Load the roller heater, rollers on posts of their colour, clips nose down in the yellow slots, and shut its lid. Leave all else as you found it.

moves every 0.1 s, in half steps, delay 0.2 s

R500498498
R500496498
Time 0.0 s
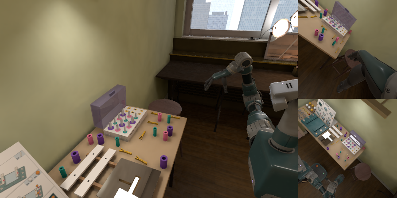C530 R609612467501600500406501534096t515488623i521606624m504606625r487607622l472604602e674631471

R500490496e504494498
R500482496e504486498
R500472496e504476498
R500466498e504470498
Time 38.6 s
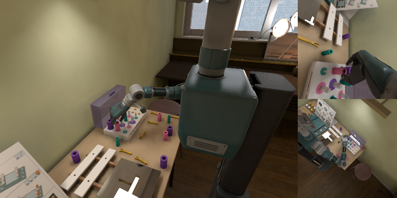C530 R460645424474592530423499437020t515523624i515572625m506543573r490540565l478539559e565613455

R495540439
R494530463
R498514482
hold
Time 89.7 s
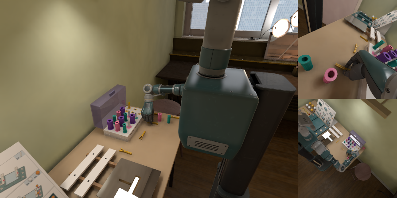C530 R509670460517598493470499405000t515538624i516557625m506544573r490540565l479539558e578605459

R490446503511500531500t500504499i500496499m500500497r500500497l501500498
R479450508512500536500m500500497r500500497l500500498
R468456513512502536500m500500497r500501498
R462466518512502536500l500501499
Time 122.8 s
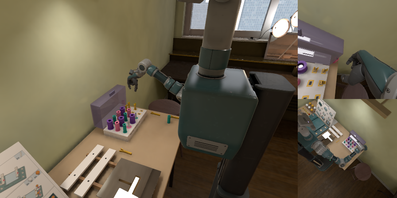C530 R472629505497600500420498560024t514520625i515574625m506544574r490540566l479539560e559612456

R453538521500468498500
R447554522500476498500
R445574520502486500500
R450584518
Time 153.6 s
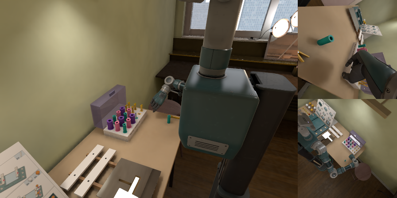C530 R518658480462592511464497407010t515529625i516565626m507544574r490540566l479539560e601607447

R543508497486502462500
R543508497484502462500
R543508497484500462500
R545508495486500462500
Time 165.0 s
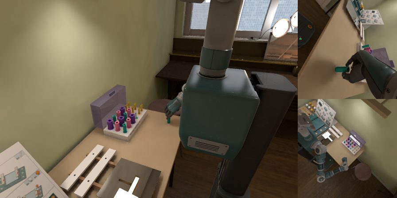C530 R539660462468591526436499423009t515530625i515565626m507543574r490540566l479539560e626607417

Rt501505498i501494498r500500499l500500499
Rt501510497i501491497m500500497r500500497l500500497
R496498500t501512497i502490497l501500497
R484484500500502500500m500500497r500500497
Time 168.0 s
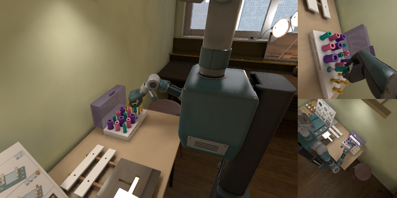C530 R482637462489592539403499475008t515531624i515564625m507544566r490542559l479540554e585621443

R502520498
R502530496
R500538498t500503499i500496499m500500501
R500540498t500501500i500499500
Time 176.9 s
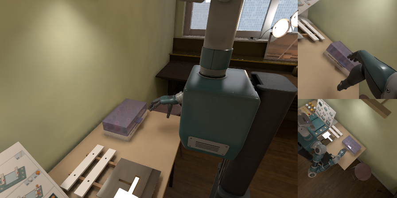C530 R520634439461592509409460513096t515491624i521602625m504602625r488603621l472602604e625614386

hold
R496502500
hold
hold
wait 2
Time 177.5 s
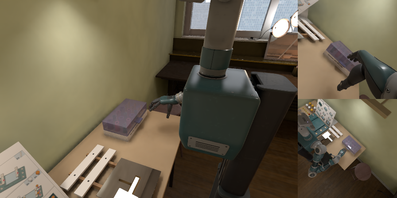C530 R520635439461592509409460513096t515491624i521602625m504602625r488603621l472602604e624615386

hold
hold
hold
hold
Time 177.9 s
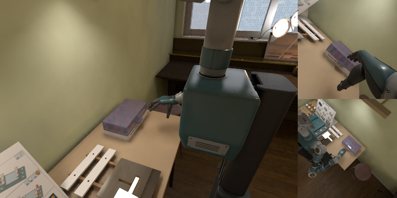C530 R520635439461592509409460513096t515491624i521602625m504602625r488603621l472602604e624615386

hold
hold
hold
hold
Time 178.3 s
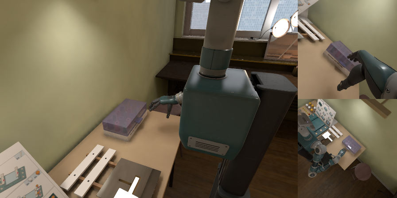C530 R520635439461592509409460513096t515491624i521602625m504602625r488603621l472602604e624615386

done
